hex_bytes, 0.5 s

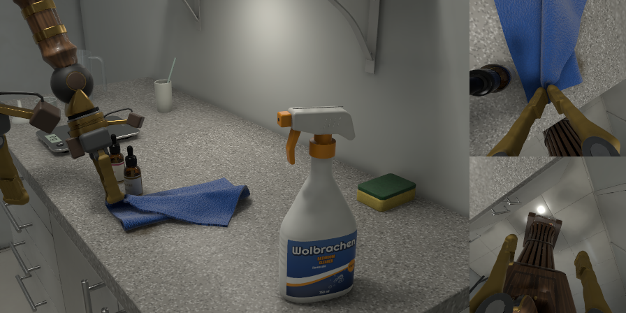R -279 284 521, 0 100 0, -19 0 -98, 100. L -226 431 870, 29 94 -20, 39 -31 -87, 2. Camera 1337, -1 38 92, 100 2 0

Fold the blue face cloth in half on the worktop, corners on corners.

8008008008008008000008087F07AD7F77FA7FBBD3
